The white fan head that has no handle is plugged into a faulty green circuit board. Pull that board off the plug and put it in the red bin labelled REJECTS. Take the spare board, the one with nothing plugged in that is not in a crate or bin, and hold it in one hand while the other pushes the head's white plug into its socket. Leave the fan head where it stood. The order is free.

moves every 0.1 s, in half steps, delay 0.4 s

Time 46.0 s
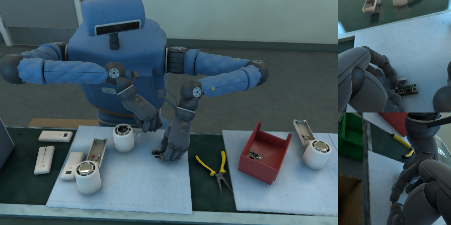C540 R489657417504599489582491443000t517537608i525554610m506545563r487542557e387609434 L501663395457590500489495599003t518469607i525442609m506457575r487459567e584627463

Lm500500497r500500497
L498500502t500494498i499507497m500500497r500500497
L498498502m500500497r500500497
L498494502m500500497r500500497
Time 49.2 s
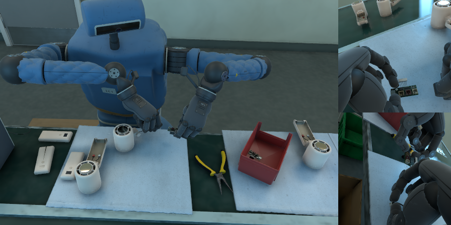C540 R489658417504599489582491443000t517537608i525554610m506545563r487542557e387609434 L512652407459591510514495599004t518469608i525443609m506455567r487458559e591629476

L469516514
L469506514
L469502514
L471500514
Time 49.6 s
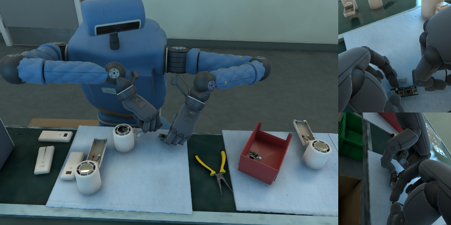C540 R489658417503599489582491443000t517537608i525554610m506545563r487542557e387609434 L504661410459591511515495599004t518469608i525443609m506455567r487458559e590629474

L477500511
L482500507
L488502505
hold
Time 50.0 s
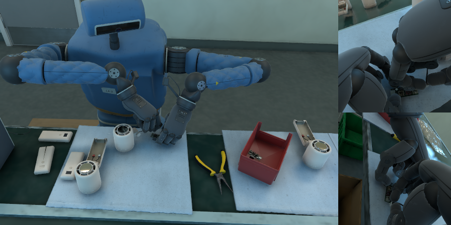C540 R489657417504599489582491443000t517537608i525554610m506545563r487542557e387609434 L498663412459591511515495599004t518469608i525443609m506455567r487458559e589629470

hold
hold
R500506500502500506500
R500510500503500512500
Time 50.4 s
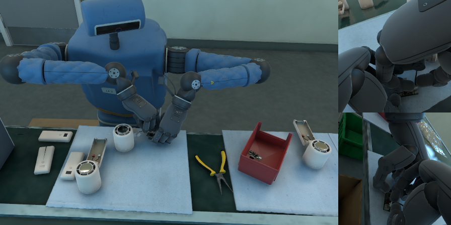C540 R489657417504599489582491443000t517537608i525554610m506545563r487542557e387609434 L496663413459591511515495599004t518469607i525443609m506455567r487458559e588628469

R500508502501500510500
R498502502500500506500 Lt501496499
R498500502 Lt501497499i500503499
hold
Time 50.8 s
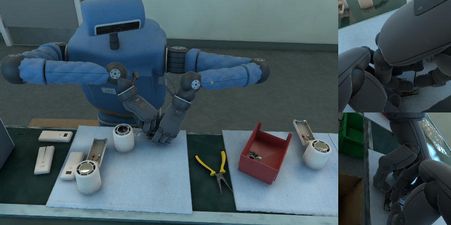C540 R489659416499600491582495443000t517537608i525554610m506545563r487542557e389608434 L496663413459591511515495599004t518469607i525443609m506455567r487458559e588628469

hold
R498500502
hold
R498502502
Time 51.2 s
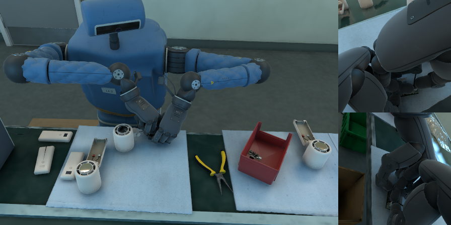C540 R489659416496600491582498443000t517537608i525554610m506545563r487542557e391608434 L496663413459591511515495599004t518469607i525443609m506455567r487458559e588628469

R498502502
hold
hold
hold
R498502502
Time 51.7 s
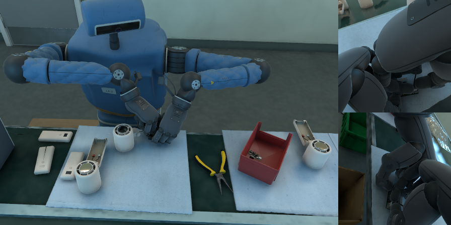C540 R489660416496600491582498443000t517537608i525554609m506545563r487542557e391608434 L496663413459591511515495599004t518469607i525443610m506455567r487458559e588628469

hold
hold
R498502502
hold
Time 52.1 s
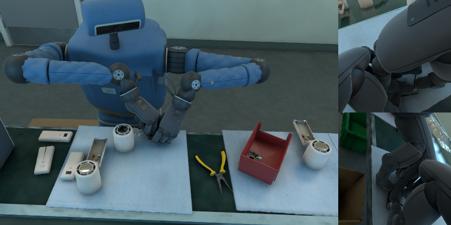C540 R489660416496600491582498443000t517537608i525554609m506545563r487542557e391608434 L496663413459591511515495599004t518469607i525443610m506455567r487458559e588628469

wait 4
R496502500
hold
R496500502
hold
hold
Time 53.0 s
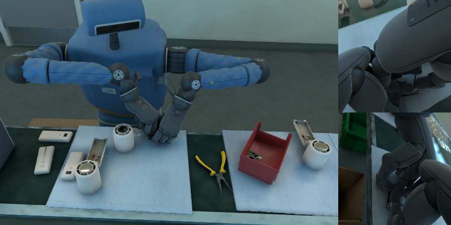C540 R489660416496600491582498443000t517537608i525554609m506545563r487542557e390608434 L496663413459591511515495599004t518469607i525443610m506455567r487458559e588628469

L498500502
R500500502
hold
hold
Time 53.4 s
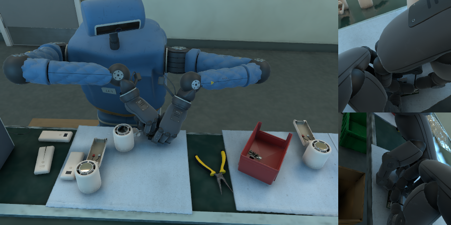C540 R489660416496600491582498443000t517537608i525554609m506545563r487542557e390608434 L496663413459591511515495599004t518469607i525443610m506455567r487458559e588628469

R498500502
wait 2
R498504502
R498508502
R498512502
R498516502
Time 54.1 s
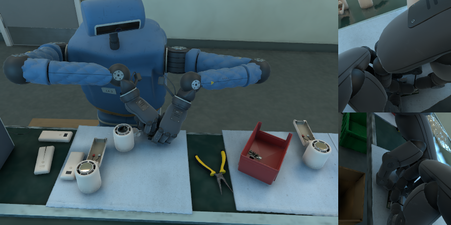C540 R489660416496600491582498443000t517537608i525554609m506545563r487542557e390608434 L496663413459591511515495599004t518469607i525443610m506455567r487458559e588628469

R498518502
R496520502
hold
R496516502
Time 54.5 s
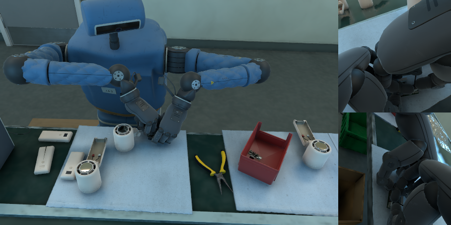C540 R489661416497600490582497443000t516536607i525554609m506545563r487542557e390609434 L496663413459591511515495599004t518469607i525443610m506455567r487458559e588628469

R496510502
R496504502
R498498502
R498494502 Li500504497
R498494504 Lt500496499i500505497m500500499
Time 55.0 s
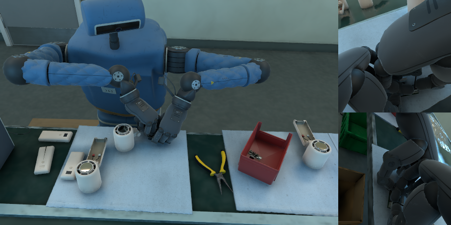C540 R489661416497600491582497443000t516536607i525553608m506545563r487542557e390609434 L496663413459591511515495599004t518469607i525443610m506455567r487458559e588628469

Lt500495499m500500498r500500499
R498496502 Li499506497m500500497r500499498
Lt501494498i500506496
Lr500499498
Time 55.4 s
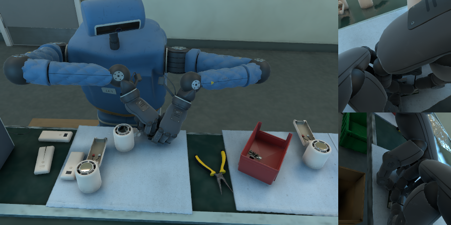C540 R489660416496600491582498443000t516537608i525554609m506545563r487542557e390609434 L496663413459591511515495599004t518469607i525443609m506455567r487458559e588628469

Lm500500499
Rr500501500
Rt502506497i500495496m500500503r500500502
Rt501499499i500502498m500500506r500499505
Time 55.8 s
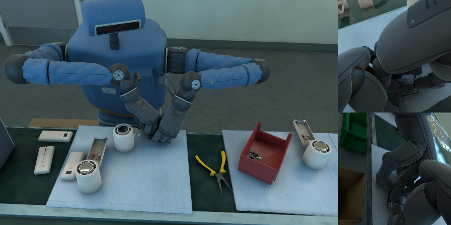C540 R489660416496600491582498443000t516537608i525554609m506545563r487542557e391609434 L496663413459591511515495599004t518469607i525443609m506455564r486457558e588628469

Rt501494500i501507499m500499510r500498509
Rt501493501i501508500m500499508r500498507
Rt501494500m500500506r500499505 Lt501495499i500506497
Rt500498500i500504501m500500503 Lt500494498
R498500502
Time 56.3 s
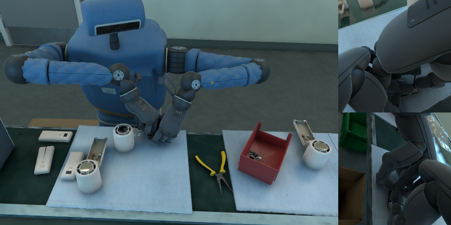C540 R489660416496600491582498443000t517537607i525555608m506544567r487542560e391609434 L496663413459591511515495599004t518469607i525443609m506455564r486457557e588628469

hold
hold
R496482502i500502500
R492460504
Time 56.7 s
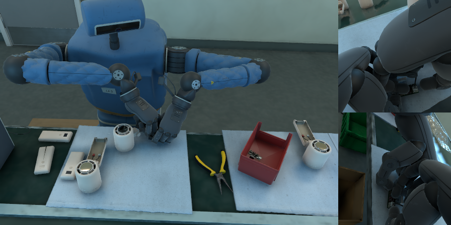C540 R489660416496600491582498443005t517531607i525561609m506544575r487540566e390608434 L496663413459591511515495599004t518469608i525443609m506455563r486457557e588628469

R486438507i500501500
R482428507500500498500t500497500i500502500e493466514
R478434499497494490500t500491500i501507500
R475446492495490480500t500486500i501512500
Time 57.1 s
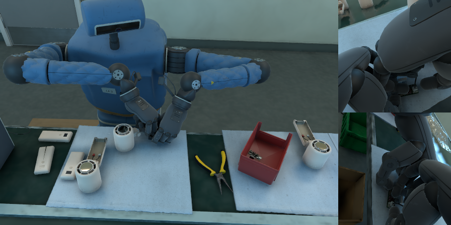C540 R488657416497600491582498443006t517531608i525563609m506544575r487540566e390607435 L496663413459591511515495599004t518469607i525443609m506455564r486457557e588628469

R475460486492488474500t500483505i501516505 Lt501496498i500505497
R477464483492488472500t500484511i501518512 Lt501495499
R479468483492486472500t499483515i501518515 Lt501495498i500506496
R477470483492486472500t500482511i501514510 Lt501494498
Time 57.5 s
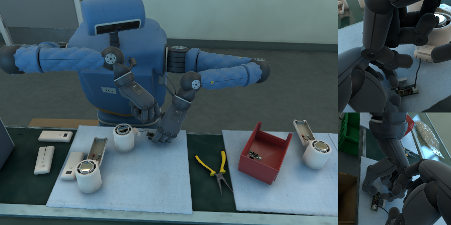C540 R485643417502599489584492446013t517526608i526567609m506544575r487540566e382603437 L496663413459591511515495599004t518469607i525443609m506455564r486457557e588628469

R473474480492488474500t500485505i501513504
R466480476493490478500
R458498475497494486500
R454516473500498496500t500498500
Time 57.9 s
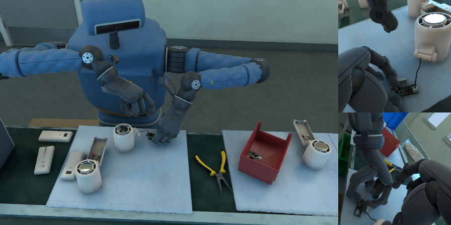C540 R481635412524596485585472456046t516505621i528591623m506544575r487540566e369610437 L496663413459591511515495599004t518469607i525443609m506455564r486457557e588628469

R462518476
R473512484
R484506493
hold
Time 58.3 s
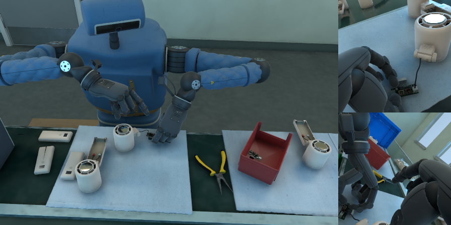C540 R474633407537591483583459462063t517493623i529601625m506544575r487540566e359618438 L496663413459591511515495599004t518469607i525443609m506455564r486457557e588628469

hold
R498518504
R496536504
R496546502 Lt501495498i500505497
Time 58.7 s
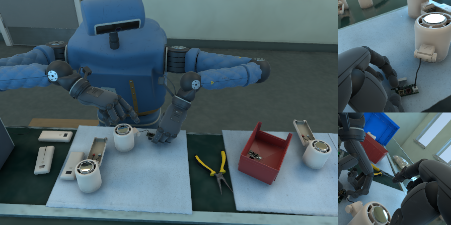C540 R469636403537591483583459462064t517492623i529601625m506544575r487540566e356620438 L496663413459591511515495599004t518469607i525443609m506455564r486457557e588628469

R496548502e502520494 Lt501494498i500506497
R498540502e502514496
R498526504
R498510504
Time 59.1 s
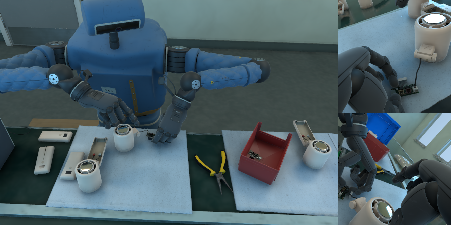C540 R469641404537591483583459462064t517492623i529601625m506544575r487540566e355624438 L496663413459591511515495599004t518469607i525443609m506455564r486457557e588628469

Lt500496499i499505498
Li500504498
Lm500500501
Lt500495499i499505497
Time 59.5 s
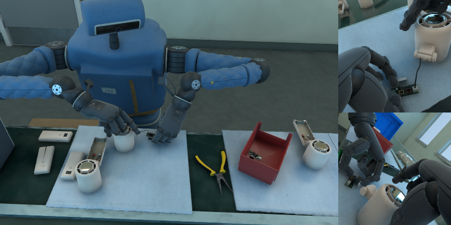C540 R469648404537591483583459462064t517492623i529601625m506544575r487540566e354626438 L496663413459591511515495599004t518469607i525443609m506455564r486457557e588628469

Rt500501500i500499500 Lt501494498i500506496
Rt500507500i499493500 Lm500500499
Rt500511499i499488498
Rt500512495i499488495
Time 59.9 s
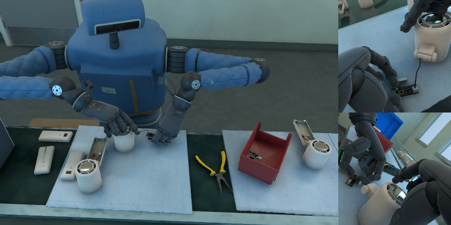C540 R468648404537591483583459462064t517492623i529601625m506544575r487540566e354626438 L496663413459591511515495599004t518469607i525443609m506455564r486457557e588628469

Rt500512490i499489490
Rt500507497i500497502m500501500
Rt500504505i499492505m500501499r500500498
Rt501507508i499486506m500500497r500500497
